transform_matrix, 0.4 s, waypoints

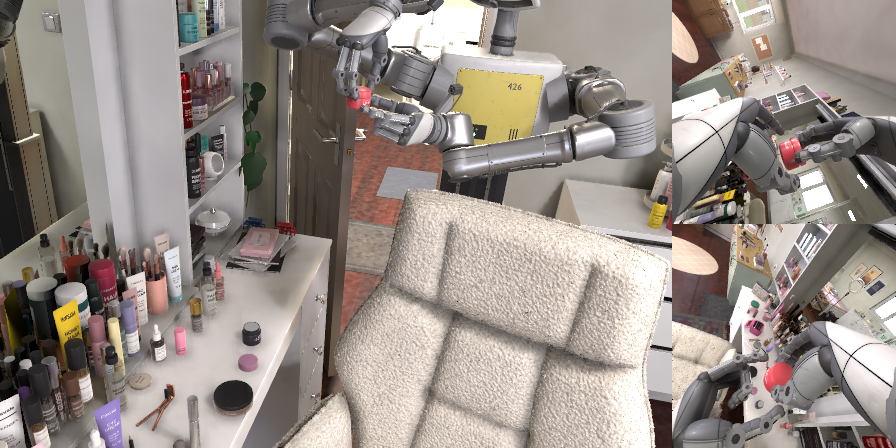R 566 -307 649, 0 -1 -100, 80 -60 1, 34, tips 14 25 134, 26 74 135, 8 77 135, -12 47 60. L 562 -292 624, 9 -93 34, -100 -8 6, 46, tips 12 -8 133, 16 -94 136, 7 -47 80, -11 -44 71. Camera 1656 -189 921, -88 -12 -45, -16 98 6
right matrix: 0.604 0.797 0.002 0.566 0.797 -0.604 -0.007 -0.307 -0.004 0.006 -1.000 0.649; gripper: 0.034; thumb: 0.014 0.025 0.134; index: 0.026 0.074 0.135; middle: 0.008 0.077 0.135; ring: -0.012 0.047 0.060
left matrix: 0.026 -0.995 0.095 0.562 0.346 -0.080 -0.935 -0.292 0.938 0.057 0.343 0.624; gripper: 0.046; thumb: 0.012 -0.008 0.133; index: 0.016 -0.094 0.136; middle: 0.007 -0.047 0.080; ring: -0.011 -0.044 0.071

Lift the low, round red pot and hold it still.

right matrix: 0.603 0.798 0.002 0.565 0.798 -0.603 -0.003 -0.295 -0.001 0.003 -1.000 0.650; gripper: 0.020; thumb: 0.016 0.066 0.118; index: 0.023 0.054 0.129; middle: 0.006 0.054 0.126
left matrix: 0.026 -0.995 0.095 0.562 0.346 -0.080 -0.935 -0.291 0.938 0.057 0.342 0.624; gripper: 0.047; index: 0.016 -0.094 0.135
